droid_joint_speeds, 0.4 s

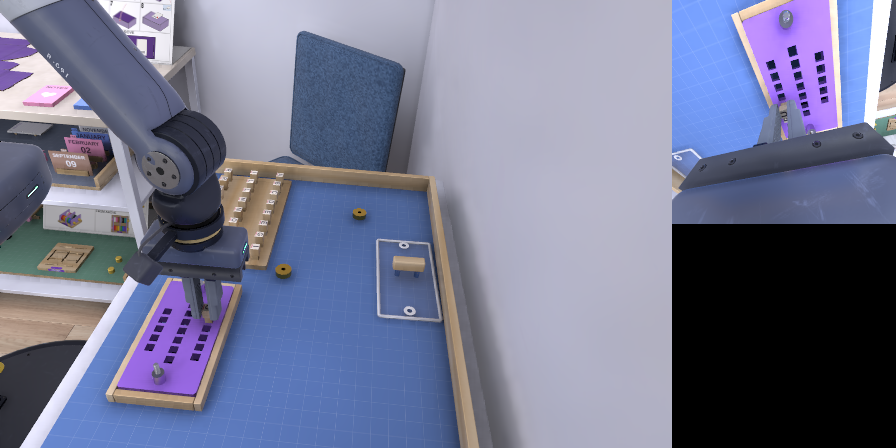R joints 12 50 88 0 42 -103, 512 -99 59, 0 0 -100, -100 -1 0, 12. Torso joints 538. Base. Camera 689 -509 518, -4 80 -60, 100 8 5

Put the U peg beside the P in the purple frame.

[0.00, 0.06, 0.00, 0.00, -0.06, 0.00, 1.00, 0.000, 0.000, 0.000, 0.000]
